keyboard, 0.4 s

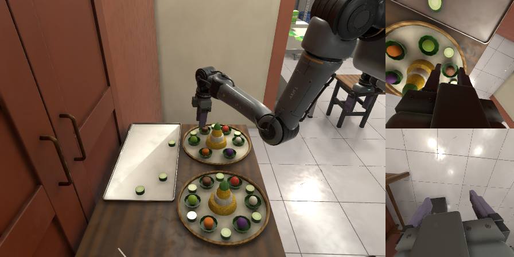R 817 610 1112, 0 100 0, 97 0 24, 94. L 36 586 941, -8 100 0, -19 -1 98, 43. Base. Camera 1462, 0 55 83, 100 0 0

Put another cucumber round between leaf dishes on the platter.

L> a80 f10 s52 i1 q10 l3
